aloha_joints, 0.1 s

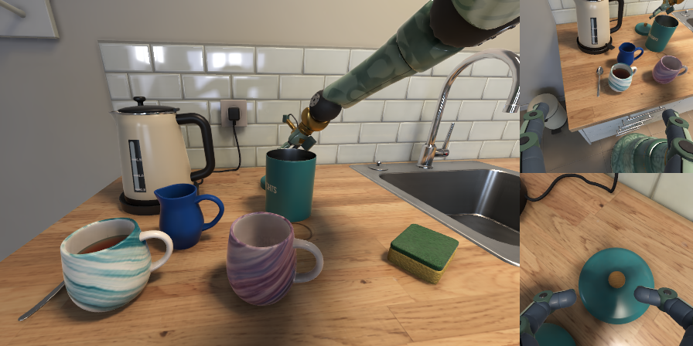R joints 73 100 -102 76 127 -25 54, 300 -589 91, 62 -13 -77, -19 -98 1, 39, tips 0 -26 84, 0 24 84. L joints 48 36 -15 132 -91 91 -91, 325 58 302, 25 -76 -60, -95 -30 -1, 83, tips 0 50 96, 0 -49 97. Torso joints 484. Camera 77 -82 243, 47 -82 -34, -87 -50 0
[0.842, 0.627, -0.265, 2.312, -1.596, 1.595, -1.585, 1.00, 0.000, 0.050, 0.096, 0.000, -0.049, 0.097, 1.272, 1.749, -1.779, 1.325, 2.214, -0.434, 0.940, 0.47, 0.000, -0.026, 0.084, 0.000, 0.024, 0.084, 0.484]

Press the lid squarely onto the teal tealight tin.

[0.842, 0.627, -0.265, 2.313, -1.596, 1.595, -1.584, 1.00, 0.000, 0.050, 0.096, 0.000, -0.049, 0.097, 1.265, 1.716, -1.816, 1.296, 2.256, -0.402, 0.936, 0.49, 0.000, -0.026, 0.085, 0.000, 0.025, 0.085, 0.484]
